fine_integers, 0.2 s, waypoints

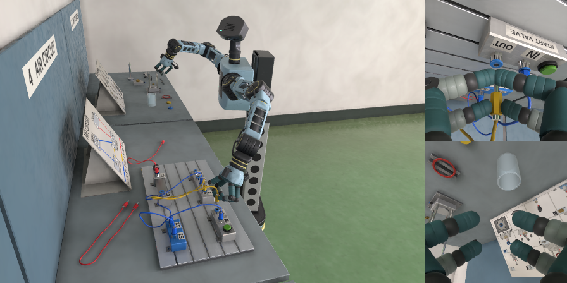R 488 -326 1043, 43 -26 -87, 52 86 0, 29, tips 19 -23 109, 19 23 109, -19 23 109, -19 -23 109. L 170 849 913, 43 33 -84, -61 79 0, 0, tips 19 4 109, 19 -6 110, -19 -11 108, -19 12 108. Base. Camera 255 1720 1586, -5 -89 -45, -100 4 4
48779,-32647,104333,7066,25382,-1856,2938,1857,-2281,10901,1857,2277,10886,-1857,2288,10935,-1857,-2332,10941,17038,84937,91264,-8319,24433,2474,0,1857,356,10948,1857,-588,11022,-1857,-1099,10768,-1857,1180,10751,0,0,0

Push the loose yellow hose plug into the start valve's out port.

48761,-32648,104341,7072,25378,-1837,2913,1857,-2284,10895,1857,2266,10873,-1857,2295,10925,-1857,-2339,10931,16930,84890,89574,-8312,24488,2556,48,1857,-764,9981,1857,1006,9543,-1857,253,9715,-1857,-175,9710,-10,-11,0
